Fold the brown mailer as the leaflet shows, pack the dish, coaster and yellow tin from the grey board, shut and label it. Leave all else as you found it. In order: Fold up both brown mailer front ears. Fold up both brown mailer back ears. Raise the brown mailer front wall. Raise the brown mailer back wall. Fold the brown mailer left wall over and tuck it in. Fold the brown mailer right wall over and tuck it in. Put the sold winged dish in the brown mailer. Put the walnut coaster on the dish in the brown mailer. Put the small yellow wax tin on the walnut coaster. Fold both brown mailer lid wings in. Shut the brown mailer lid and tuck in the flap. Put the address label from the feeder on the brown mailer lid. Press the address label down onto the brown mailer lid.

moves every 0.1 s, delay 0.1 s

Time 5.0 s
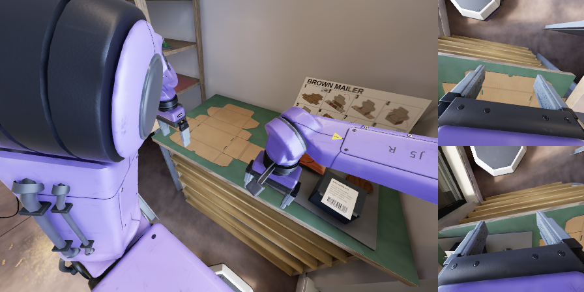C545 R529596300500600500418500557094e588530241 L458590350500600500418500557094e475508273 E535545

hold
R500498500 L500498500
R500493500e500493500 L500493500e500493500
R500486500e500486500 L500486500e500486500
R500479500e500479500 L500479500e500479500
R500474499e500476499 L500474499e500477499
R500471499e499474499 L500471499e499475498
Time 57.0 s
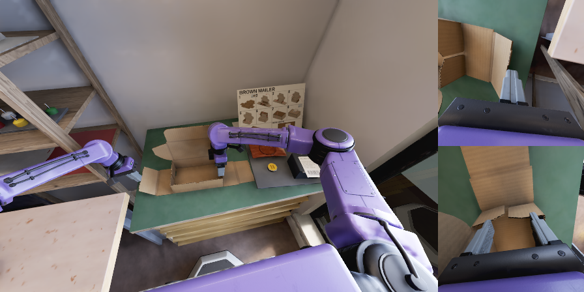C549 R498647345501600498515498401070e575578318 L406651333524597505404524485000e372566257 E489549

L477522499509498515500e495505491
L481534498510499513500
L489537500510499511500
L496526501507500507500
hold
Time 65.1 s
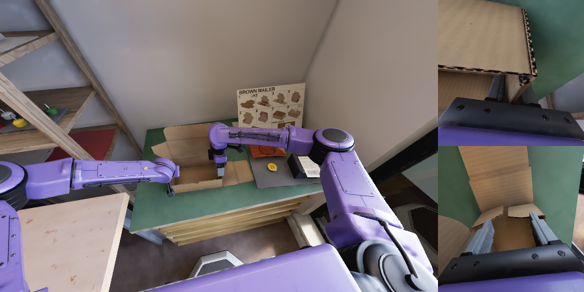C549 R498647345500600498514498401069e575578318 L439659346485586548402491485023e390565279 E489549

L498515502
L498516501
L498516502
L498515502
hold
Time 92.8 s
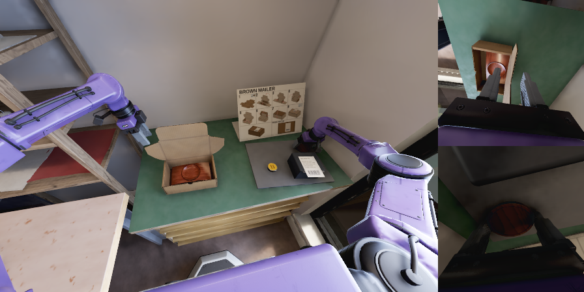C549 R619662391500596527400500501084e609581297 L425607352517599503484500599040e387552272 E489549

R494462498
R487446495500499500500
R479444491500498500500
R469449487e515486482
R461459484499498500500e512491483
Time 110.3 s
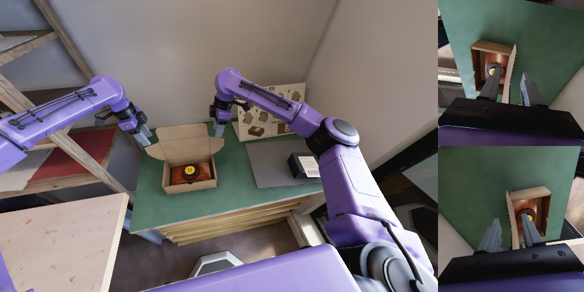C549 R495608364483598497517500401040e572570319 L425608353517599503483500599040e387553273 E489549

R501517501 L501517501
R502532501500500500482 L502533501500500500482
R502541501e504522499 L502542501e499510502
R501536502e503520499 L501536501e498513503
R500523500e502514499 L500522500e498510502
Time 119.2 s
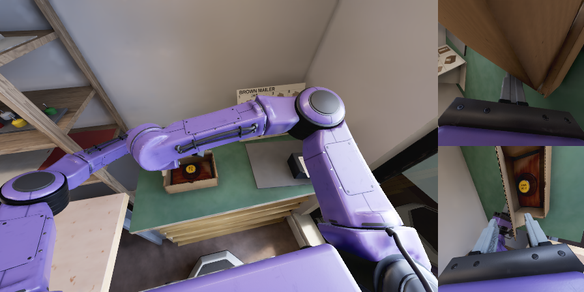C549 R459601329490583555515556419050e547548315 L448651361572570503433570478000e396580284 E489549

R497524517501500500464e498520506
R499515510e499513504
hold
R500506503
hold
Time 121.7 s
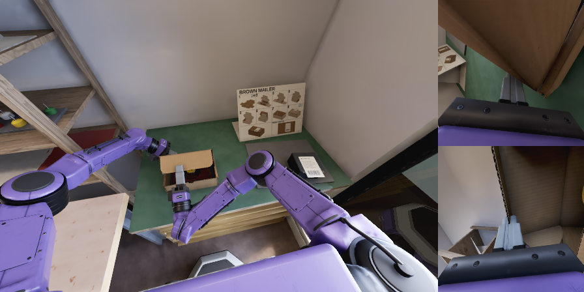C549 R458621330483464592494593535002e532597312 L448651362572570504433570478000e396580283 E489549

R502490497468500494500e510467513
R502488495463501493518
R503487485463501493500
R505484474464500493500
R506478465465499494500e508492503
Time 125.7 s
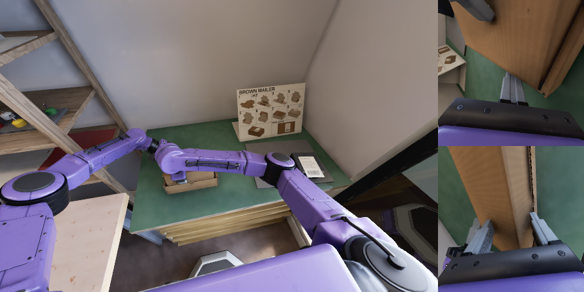C549 R458641334494595531518531407069e544601314 L448651361572570503432570478000e396580284 E489549

R501501495483500496500e491498499
R501500495482499496500e490496499
R500500496482500497500
R500500496482500497500
R500501496483500497503
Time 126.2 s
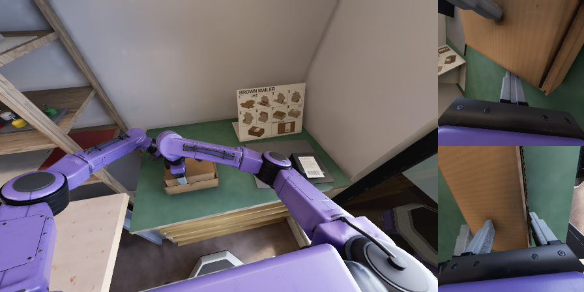C549 R458641332499600505519505402068e540600314 L448651361572570503432570478000e396580283 E489549

R501505496487500497500
R501510495492500498500
R501513495e499509496
R501513496
R501509497
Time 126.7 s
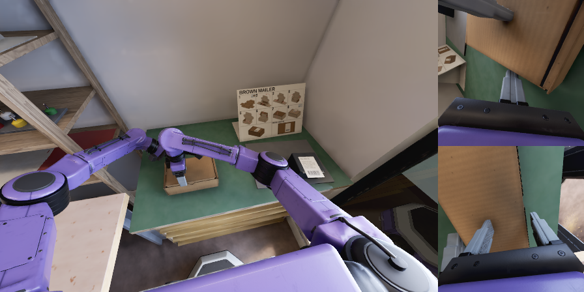C549 R458644330502600490519490402072e537599313 L448651361572570503433570478000e396580283 E489549

hold
hold
hold
R500486499
R503471500499501501500e505485507
R517467506498509507500e530493509
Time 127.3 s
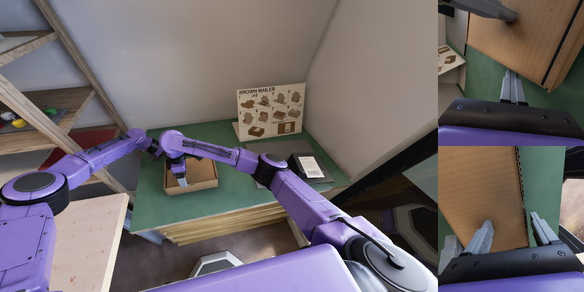C549 R458645330502600491519490402071e538600313 L448651361572570503433570478000e396580283 E489549

R535478512497517514500e556509507 L499498500500501501500
R547488517496523519500e574520500 L495493504504509504500
R552491518495524520500e577523491 L490488509509517507500
R551493517495525520500e574523482 L486483511512523509500
R550495516495525520500e575515477 L485482508512525510500
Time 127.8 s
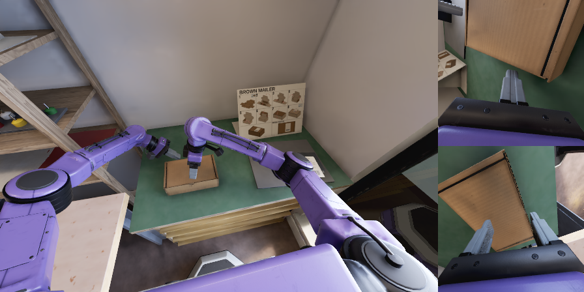C549 R473634335479597489496488401071e561602314 L446649363569572500428568488000e398580285 E489549

R549496515496525520500e578502473 L489479503512525510500
R550496514496524520500e579487469 L493477498513525510500
R551497512496524520500e577477463 L498475494513525510500
R552497510496524520500e573469457 L501475491513525510500
R551498508496525520500e565466452 L504477489512525510500
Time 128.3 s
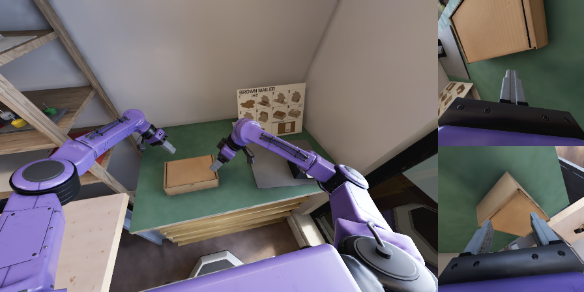C549 R496632342446584498464475410071e596602301 L442640364555583491422555531000e403574288 E489549

R551497506496525520500e556464448 L505478488512525510510
R551497504496525520500e547463445 L509481487512525510507
R552498502495524521491e538459446 L512484486512525509503
R552499500495524521500 L516488484512525509500
R552499499496524521470 L518491484512525509505
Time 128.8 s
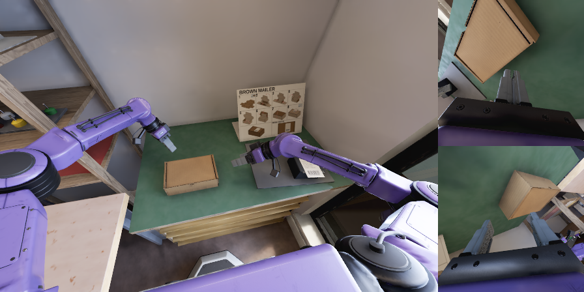C549 R519631344426564519443455431071e622585277 L445630359537593490436533569009e400563285 E489549

R551499497497524519500 L519494484512525510500
R551500497497524518460 L519495484512524509506e498488496
R552501495496524518460e507487454 L520495483512523509500e498489496
R553501492496524520477e505501449 L520494484511523509500
R554500489497524521500 L515496488508517507500
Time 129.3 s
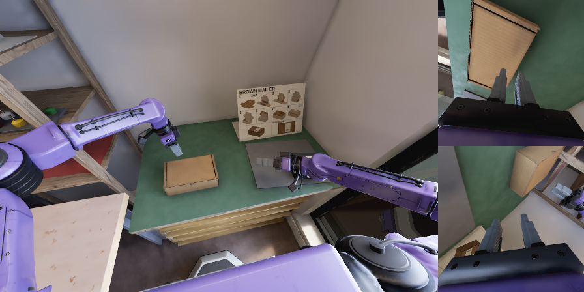C549 R544631342422543546439433458031e629568256 L453627351520598498465509593020e399556283 E489549

R555501486497525521500 L508498494504509503500
R555501485497525521500
R554501483496525521500 L499500500
R554501482496524520500 L499500500500500500500
R555502480496524520500e484507452
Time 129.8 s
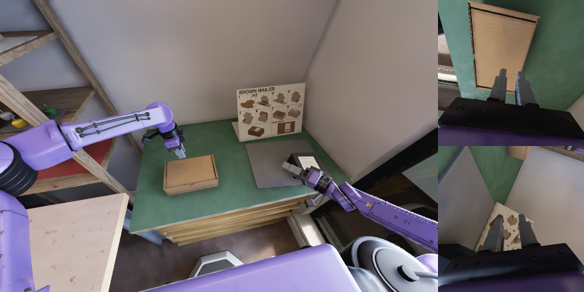C549 R569632336435522573453413485030e627573230 L457626348514599503480500598020e399554282 E489549

R557503479497524520500e482505456
R557505478497525520500
R557506477497525520500
R555509477496524520500e483502472
R543520487497519516500e496502493
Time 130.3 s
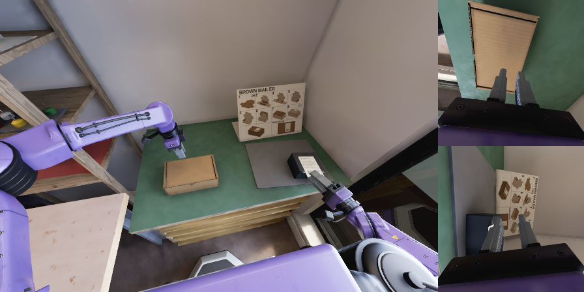C549 R595633326463511592481402504030e619576209 L457626348514599503480500598020e399553282 E489549

R528533500498513510500e507513512
R513531507499507504500
R505519506
hold
R499499499500500500500
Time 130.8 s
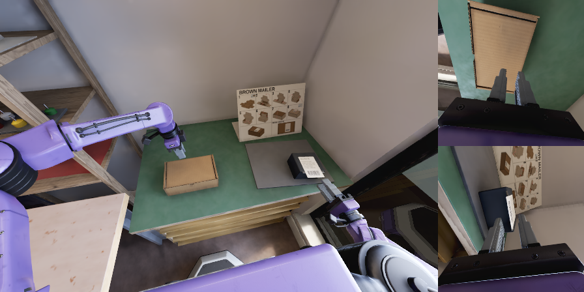C549 R608644324481509598498400509030e618581210 L457626348514599503480500598020e399554282 E489549

hold
hold
R500501501
hold
R498500505
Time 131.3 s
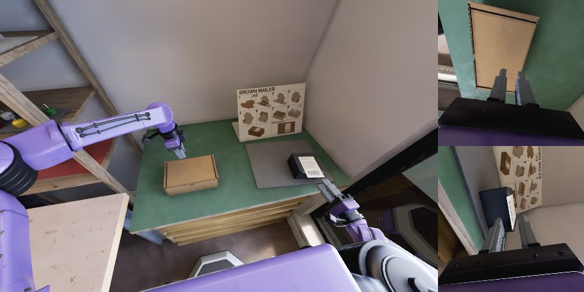C549 R608644324481509598498400509030e619581210 L457626348514599503480500598020e399554282 E489549

R496500517
R495501526500500500490
R495503526
R497502519
hold
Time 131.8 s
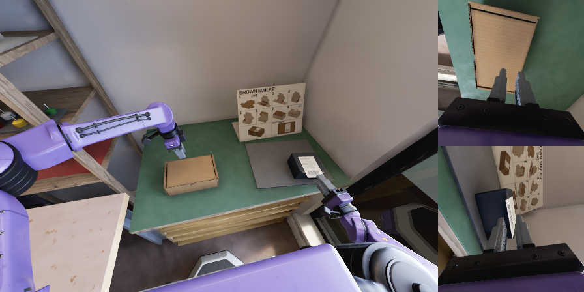C549 R606644332481509598498400508020e621585214 L457626348514599503480500598020e399554282 E489549

R499500502
hold
R500500500500500500480
hold
hold
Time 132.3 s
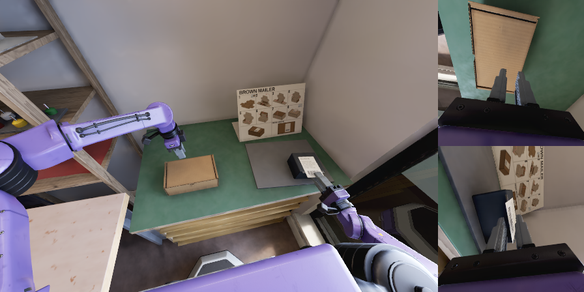C549 R606645334481509598498400509020e621587216 L457626348514599503480500598020e399554282 E489549

hold
hold
R500501500
hold
hold
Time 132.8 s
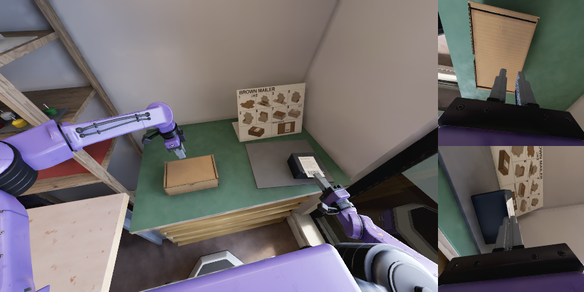C549 R606644334481508598499400508000e621587216 L457626348514599503480500598020e399554282 E489549

R500495500
R500486500
R500471500
R500462499
R499470499e498481492
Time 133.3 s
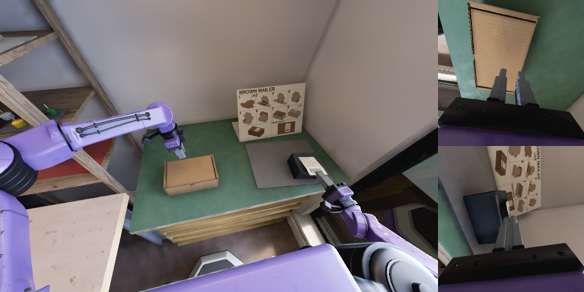C549 R606638334481509598498400509000e620584213 L457626348514599503480500598020e399554282 E489549

R499485500e500488496
Re501497501
hold
L500500500
hold
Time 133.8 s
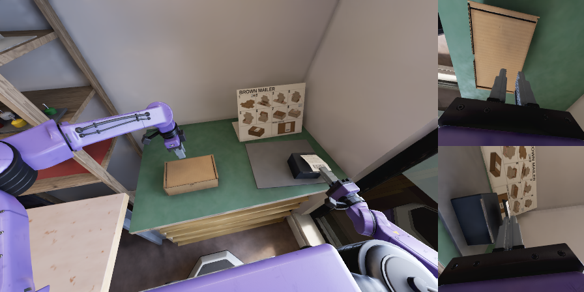C549 R606632334481509598498400509000e620579211 L457626348514599503480500598020e399553282 E489549

Re504491505
Re508483513
R500500500e509478518 Le500500500
Re509476518
Re508479521
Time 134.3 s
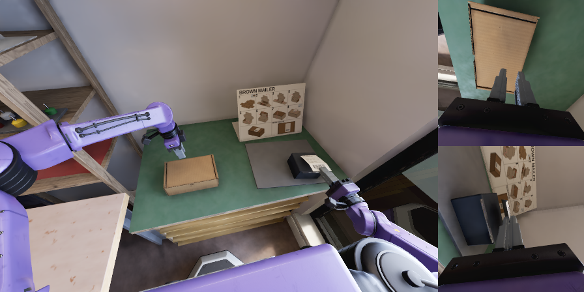C549 R606632334481509598498400509000e622574215 L457626348514599503480500598020e399553282 E489549

R489499506e508486521
R471499516500499500500e508502521
R455497526500498500500e508517521
R448497530500498500500e509521526
R445497530500498500500
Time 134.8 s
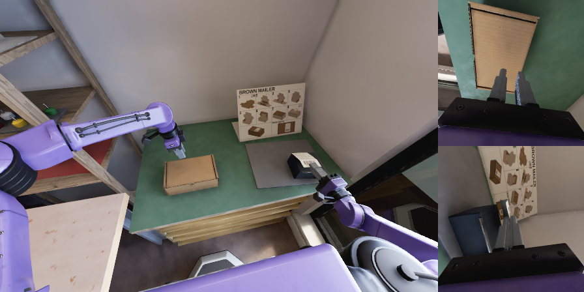C549 R595631341479509597498400508000e626571225 L457626348514599503480500598020e399553282 E489549

R444498528500498500500
R445499527500498500500
R444499526499498500500
R444499524499498500500
R442500522499498500500
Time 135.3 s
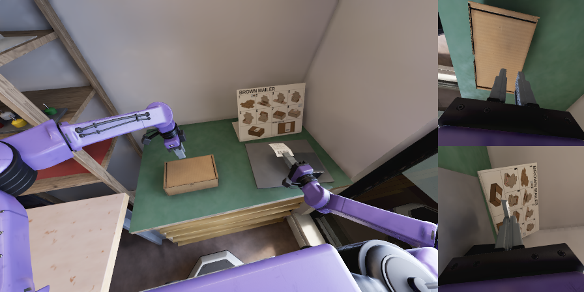C549 R570631354476509597498400508000e629579245 L457626348514599503480500598020e399553282 E489549

R442500519500498500500
R441500516500498499500
R440500511500498500500e474499567
R438500507500497500500e470504560
R441501502e469506552
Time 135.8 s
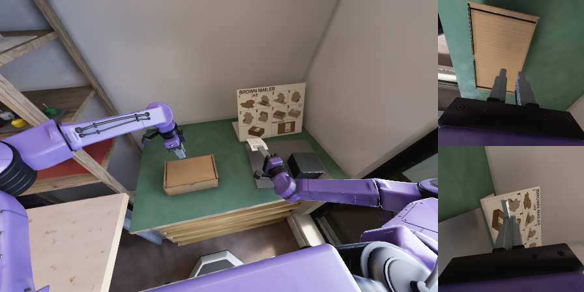C549 R543630362473509596497400508000e622578278 L457626348514599503480500598020e399553282 E489549

R448500499500498500500e472512539
R454500496500498500500e481529519
R455500492500498500500e487546504
R454501487499497500500e486556496
R451500483e480557496
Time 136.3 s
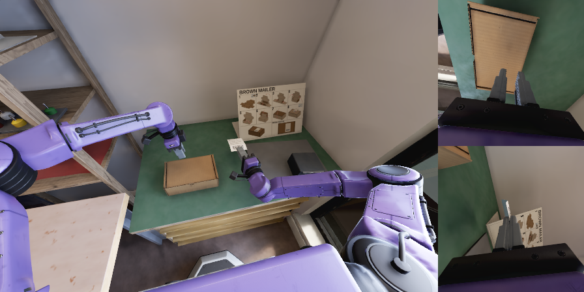C549 R519631360470509595497400508000e611589293 L457626348514599503480500598020e399553282 E489549

R449500479500497500500e473554497
R447501475e467550500
R447502471501497500500e463543501
R447502467e460538503
R449502464500497500500e458533502
